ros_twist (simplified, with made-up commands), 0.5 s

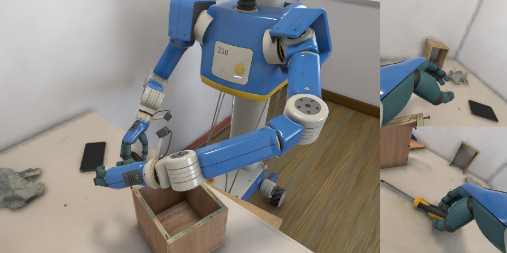R 518 -123 742, 15 23 -96, 97 -20 11, 32, tips 16 22 124, 24 69 125, 7 70 125. L 706 4 921, -27 -83 -49, -95 31 0, 28, tips 16 -26 124, 24 -68 125, 7 -68 125. Base. Camera 1004 483 1443, -64 -49 -59, -61 79 0

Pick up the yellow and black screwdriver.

right_twist: {linear: {x: 0.000, y: 0.000, z: 0.000}, angular: {x: 0.00, y: 0.00, z: 0.00}}
right_gripper: {position: 0.013}
right_thumb: {thumb_x: 0.001, thumb_y: 0.024, thumb_z: -0.005}
right_index: {index_x: -0.002, index_y: -0.012, index_z: -0.002}
right_middle: {middle_x: 0.000, middle_y: -0.013, middle_z: -0.005}
left_twist: {linear: {x: 0.000, y: 0.000, z: 0.000}, angular: {x: 0.00, y: 0.00, z: 0.00}}
left_gripper: {position: 0.030}
left_thumb: {thumb_x: 0.000, thumb_y: 0.000, thumb_z: 0.000}
left_index: {index_x: 0.000, index_y: 0.000, index_z: 0.000}
left_middle: {middle_x: 0.000, middle_y: 0.000, middle_z: 0.000}
cmd_vel: {linear: {x: 0.000, y: 0.000}, angular: {z: 0.000}}
